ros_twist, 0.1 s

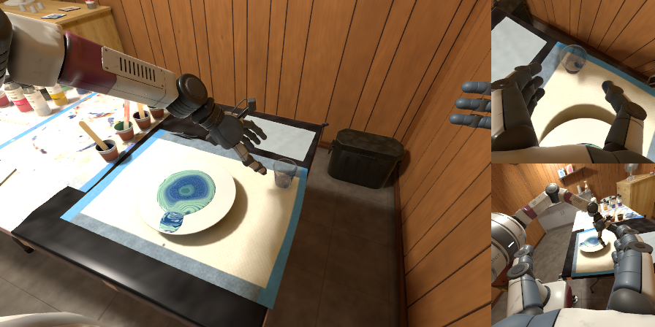R 533 -195 384, -4 100 -7, 97 3 -26, 126, tips 0 -75 145, 23 74 147, 0 74 147, -23 74 147. L 686 131 124, 25 -64 -73, -93 -36 -1, 96, tips 0 57 145, 23 -55 147, 0 -56 147, -23 -56 146. Camera 206 24 547, 70 21 -68, 28 -96 0

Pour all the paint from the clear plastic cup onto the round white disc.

right_twist: {linear: {x: 0.000, y: 0.000, z: 0.000}, angular: {x: 0.00, y: 0.00, z: 0.00}}
right_gripper: {position: 0.126}
right_thumb: {thumb_x: 0.000, thumb_y: 0.000, thumb_z: 0.000}
right_index: {index_x: 0.000, index_y: 0.000, index_z: 0.000}
right_middle: {middle_x: 0.000, middle_y: 0.000, middle_z: 0.000}
right_ring: {ring_x: 0.000, ring_y: 0.000, ring_z: 0.000}
left_twist: {linear: {x: 0.000, y: 0.000, z: 0.000}, angular: {x: 0.00, y: 0.00, z: 0.00}}
left_gripper: {position: 0.096}
left_thumb: {thumb_x: 0.000, thumb_y: 0.000, thumb_z: 0.000}
left_index: {index_x: 0.000, index_y: 0.000, index_z: 0.000}
left_middle: {middle_x: 0.000, middle_y: 0.000, middle_z: 0.000}
left_ring: {ring_x: 0.000, ring_y: 0.000, ring_z: 0.000}
